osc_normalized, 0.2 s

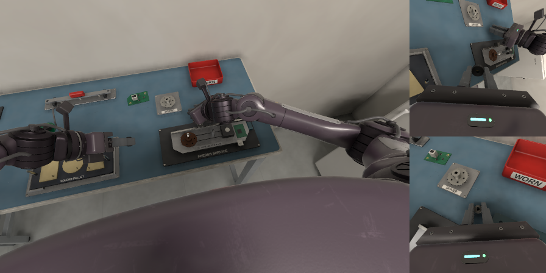R 539 -76 19, 62 32 -72, 47 -89 0, 16. L 401 145 120, 27 -63 -73, -35 -77 54, 27. Base. Head -14 62. Camera 117 -14 613, 45 -11 -89, -24 -97 0

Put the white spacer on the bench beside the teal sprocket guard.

[0.000, 0.000, 0.000, 0.000, 0.000, 0.000, 0.41, 0.000, 0.000, 0.000, 0.000, 0.000, 0.000, 1.00, 0.000, 0.000, 0.000, 0.000, 0.000]
